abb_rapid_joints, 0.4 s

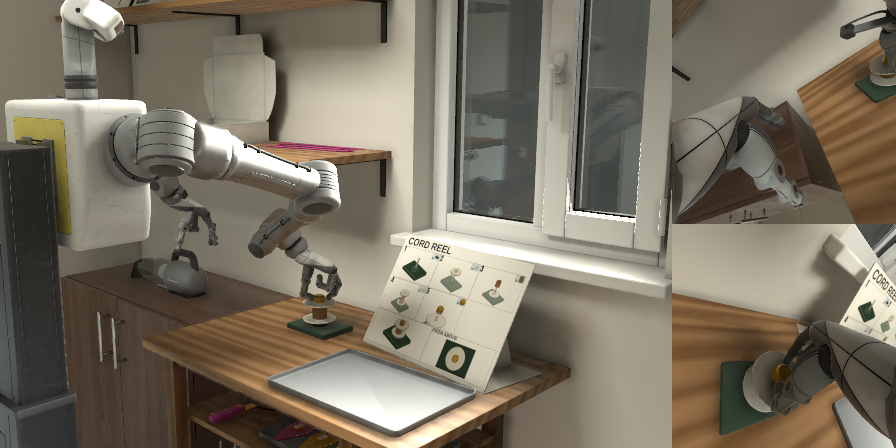R joints 73 18 -100 78 45 -81 130, 694 -18 86, 0 1 -100, 78 -62 0, 19, tips 16 26 122, 18 74 123, 7 49 68, -11 47 60. L joints 67 78 -81 127 -137 64 -95, 517 289 218, 0 0 -100, -99 -12 0, 104, tips 9 11 133, 26 -112 135, 7 -113 135, -11 -43 71. Torso joints 882. Base. Camera -704 -1446 673, 70 69 -19, 70 -72 -1
T_ROB_R: MoveAbsJ [72.6,18.2,-99.8,78.4,45.0,-80.7,129.6], vmax, fine, tool0;
T_ROB_R: g_MoveTo 19.0;
T_ROB_R: Set_thumb [15.7,26.2,121.9];
T_ROB_R: Set_index [17.9,73.7,123.5];
T_ROB_R: Set_middle [7.1,49.0,67.8];
T_ROB_R: Set_ring [-10.7,46.6,59.7];
T_ROB_L: MoveAbsJ [66.6,78.4,-80.9,126.5,-137.4,64.0,-94.6], vmax, fine, tool0;
T_ROB_L: g_MoveTo 103.7;
T_ROB_L: Set_thumb [8.7,10.6,132.6];
T_ROB_L: Set_index [25.8,-112.3,134.7];
T_ROB_L: Set_middle [6.8,-112.8,135.4];
T_ROB_L: Set_ring [-11.1,-43.1,71.1];
Set_torso [881.8];
Set_base [0.0,0.0,0.0];

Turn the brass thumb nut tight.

T_ROB_R: MoveAbsJ [74.6,30.0,-108.9,87.1,28.4,-46.0,102.9], vmax, fine, tool0;
T_ROB_R: g_MoveTo 20.3;
T_ROB_R: Set_thumb [15.9,25.5,122.2];
T_ROB_R: Set_index [17.9,75.1,123.5];
T_ROB_R: Set_middle [7.1,48.0,72.8];
T_ROB_R: Set_ring [-10.7,44.6,64.8];
T_ROB_L: MoveAbsJ [66.4,78.5,-80.9,126.4,-137.6,63.8,-94.6], vmax, fine, tool0;
T_ROB_L: Set_thumb [8.7,10.7,132.6];
T_ROB_L: Set_index [25.7,-112.0,135.2];
T_ROB_L: Set_middle [6.7,-111.9,134.7];
T_ROB_L: Set_ring [-11.1,-43.1,71.2];
